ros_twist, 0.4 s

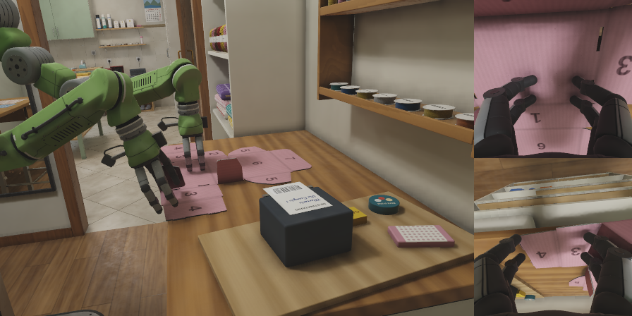R 524 -203 875, 34 -2 -94, 5 100 0, 99, tips 18 -58 146, 18 57 147, -18 56 146, -18 -57 147. L 597 38 856, 2 0 -100, 0 100 0, 54, tips 19 37 145, 18 -33 144, -18 -36 145, -18 38 145. Base. Camera 580 -942 1193, 14 94 -32, 98 -16 -6

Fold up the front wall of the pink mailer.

right_twist: {linear: {x: 0.067, y: 0.094, z: 0.018}, angular: {x: -0.01, y: 0.23, z: 0.19}}
right_gripper: {position: 0.100}
right_thumb: {thumb_x: 0.000, thumb_y: 0.000, thumb_z: 0.000}
right_index: {index_x: 0.000, index_y: 0.000, index_z: 0.000}
right_middle: {middle_x: 0.000, middle_y: 0.002, middle_z: 0.002}
right_ring: {ring_x: 0.000, ring_y: 0.000, ring_z: 0.000}
left_twist: {linear: {x: 0.000, y: 0.000, z: 0.000}, angular: {x: 0.00, y: 0.00, z: 0.00}}
left_gripper: {position: 0.076}
left_thumb: {thumb_x: 0.000, thumb_y: 0.000, thumb_z: 0.000}
left_index: {index_x: 0.000, index_y: 0.000, index_z: 0.000}
left_middle: {middle_x: 0.000, middle_y: 0.000, middle_z: 0.000}
left_ring: {ring_x: 0.000, ring_y: 0.000, ring_z: 0.000}
cmd_vel: {linear: {x: 0.000, y: 0.000}, angular: {z: 0.000}}
